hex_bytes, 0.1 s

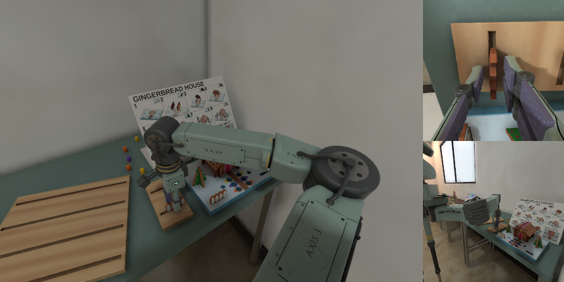R -113 494 380, 0 100 0, -50 0 86, 25. Base. Camera 539, 0 57 82, 100 0 0

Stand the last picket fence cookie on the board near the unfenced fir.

800800800800800800FFF800800800
